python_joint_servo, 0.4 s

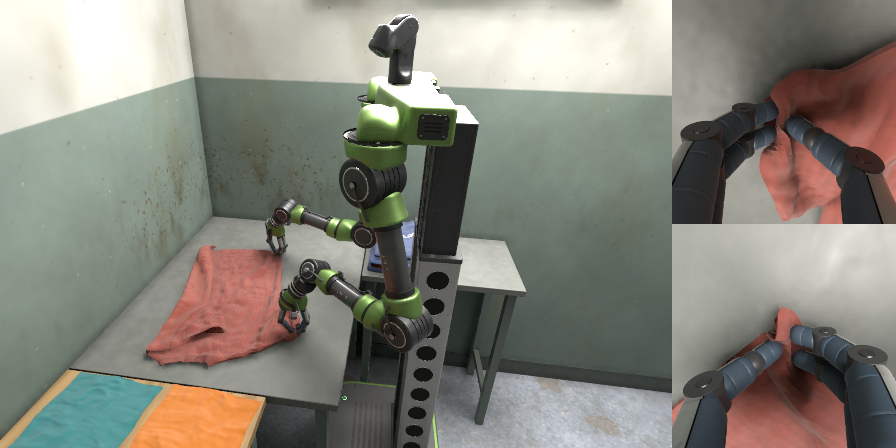R joints 17 -4 103 -12 -59 -165, 484 -370 839, 0 -4 -100, -86 51 -2, 7, tips 0 -11 145, 12 13 147, -12 14 146. L joints -40 -27 122 -31 -69 -127, 308 101 838, 0 0 -100, 99 16 0, 7, tips 0 11 146, 12 -13 147, -12 -13 147. Torso joints 678. Base. Camera 65 1120 1760, 10 -88 -46, -99 -12 2
right.servo_j([0.298, -0.061, 1.791, -0.206, -1.038, -2.881])
right.gripper.move(0.007)
right.move_thumb(0.000, -0.011, 0.145)
right.move_index(0.012, 0.013, 0.147)
right.move_middle(-0.012, 0.014, 0.146)
left.servo_j([-0.689, -0.479, 2.137, -0.540, -1.203, -2.213])
left.gripper.move(0.007)
left.move_thumb(0.000, 0.011, 0.146)
left.move_index(0.012, -0.013, 0.147)
left.move_middle(-0.012, -0.013, 0.147)
torso.move(0.678)
base.move(0.000, 0.000, 0.000)

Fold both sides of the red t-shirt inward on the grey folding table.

right.servo_j([0.299, -0.058, 1.782, -0.209, -1.032, -2.880])
right.gripper.move(0.000)
right.move_thumb(0.000, -0.003, 0.146)
right.move_index(0.012, 0.003, 0.147)
right.move_middle(-0.012, 0.008, 0.146)
left.servo_j([-0.684, -0.475, 2.130, -0.540, -1.199, -2.217])
left.gripper.move(0.000)
left.move_thumb(0.000, 0.003, 0.146)
left.move_index(0.012, -0.005, 0.147)
left.move_middle(-0.012, -0.005, 0.147)
